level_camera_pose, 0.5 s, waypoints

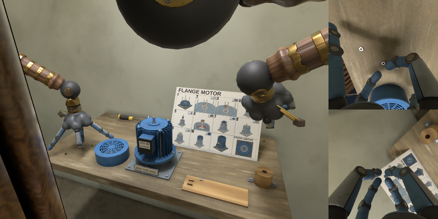R 357 281 629, 53 57 62, -84 27 47, 19, tips 0 -19 179, 19 0 178, 0 19 178, -20 0 178. L -417 538 845, 0 100 0, -31 0 95, 20, tips 0 20 163, 142 0 161, 0 -20 163, -144 0 160. Base. Camera 569, -1 39 92, 100 2 0
R589570407553557562416527547019t500500500i500500500m500500500r500500500 L396634461500600500469500595020t500500500i500500500m500500500r500500500 B500500500

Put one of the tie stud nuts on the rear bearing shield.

R589570407554557562416527547019 L396643461499600500469500595021i505500496r497500497
